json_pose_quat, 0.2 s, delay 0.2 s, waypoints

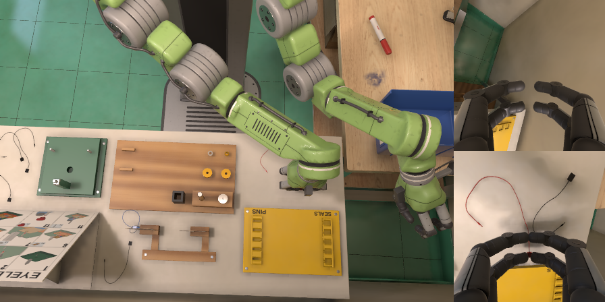R 421 279 27, 0 5 -100, 0 100 5, 0, tips 18 -7 130, 18 6 130, -18 9 131, -18 -10 131. L 530 515 171, 56 39 -73, 71 23 66, 13, tips 18 14 131, 18 -14 131, -18 -14 131, -18 14 131. Base. Camera 595 89 976, -26 -1 -97, -3 100 0
{"right": {"position": [0.421, 0.279, 0.027], "rotation": [0.002, 0.001, -1.000, -0.025], "gripper": 0.000, "thumb": [0.018, -0.007, 0.130], "index": [0.018, 0.006, 0.130], "middle": [-0.018, 0.009, 0.131], "ring": [-0.018, -0.010, 0.131]}, "left": {"position": [0.530, 0.515, 0.171], "rotation": [0.130, 0.518, 0.773, 0.342], "gripper": 0.013, "thumb": [0.018, 0.014, 0.131], "index": [0.018, -0.014, 0.131], "middle": [-0.018, -0.014, 0.131], "ring": [-0.018, 0.014, 0.131]}, "base": [0.000, 0.000, 0.000]}

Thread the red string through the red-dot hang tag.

{"right": {"position": [0.418, 0.268, 0.062], "rotation": [-0.049, 0.002, -0.996, -0.073], "thumb": [0.018, -0.006, 0.130], "index": [0.018, 0.003, 0.129], "middle": [-0.018, 0.003, 0.128], "ring": [-0.018, -0.005, 0.129]}, "left": {"position": [0.529, 0.513, 0.172], "middle": [-0.018, -0.014, 0.130], "ring": [-0.018, 0.014, 0.130]}}
